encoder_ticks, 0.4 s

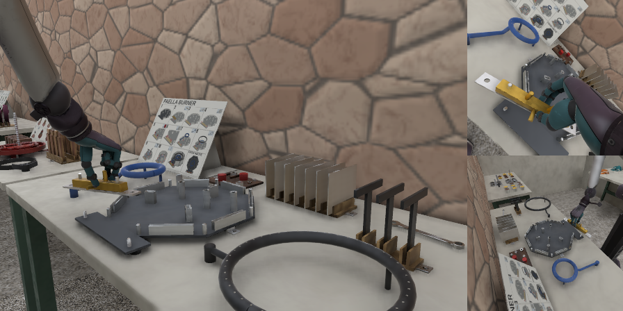R joints 71 67 39 123 0 -18 -72, 420 -121 940, 0 1 -100, 97 24 0, 18, tips 16 31 124, 24 64 125, 6 64 125, -10 43 56, -22 42 51. Torso joints 883. Base. Camera 54 -980 1189, 67 71 -22, 73 -69 -2
2852,2814,2488,3444,2053,1846,1229,18,16,31,124,24,64,125,6,64,125,-10,43,56,-22,42,51,883,0,0,2048

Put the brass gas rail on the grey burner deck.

2962,2889,2454,3400,2027,1798,1245,4,20,55,115,21,50,120,6,53,120,-10,44,56,-21,41,52,883,0,0,2048
